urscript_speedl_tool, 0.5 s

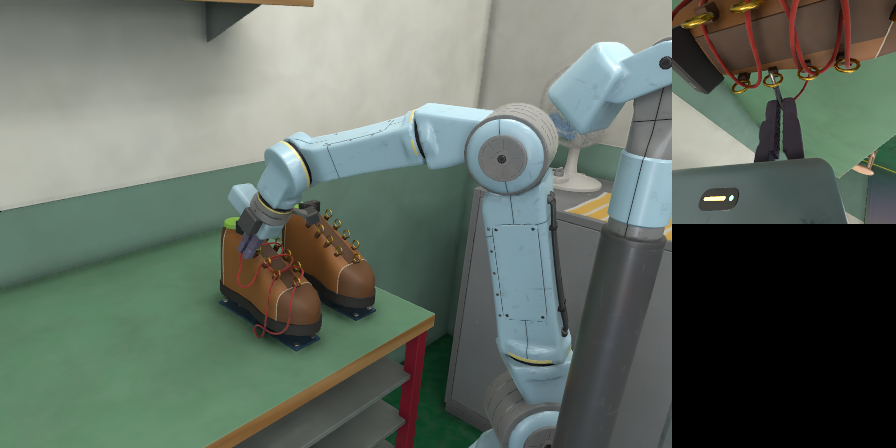R -133 397 899, -42 87 25, 63 48 -61, 5. Base. Camera 563, 2 36 93, 100 -5 0

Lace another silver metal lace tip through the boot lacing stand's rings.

speedl(in_tool([0.022, 0.000, 0.005, -0.01, 0.19, 0.00]), a=5)
rq_move(255)
set_base([0.000, 0.000, 0.000])
